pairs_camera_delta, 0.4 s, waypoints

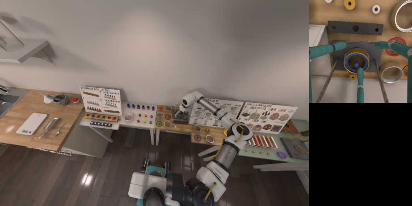R 261 123 1035, 1 50 86, -83 -48 29, 71, tips 0 -42 199, 36 21 199, -36 21 199. Base. Camera 1875, 0 -57 -82

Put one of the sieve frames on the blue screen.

position x=-72 y=+13 z=-21 rotation rx=+3.4 ry=-4.5 rz=-14.1 grip=+17 thumb thumb_x=+0 thumb_y=-8 thumb_z=+0 index index_x=+8 index_y=+5 index_z=+0 middle middle_x=-7 middle_y=+5 middle_z=+0 | base forward=+0 left=+0 turn_left=+0.0
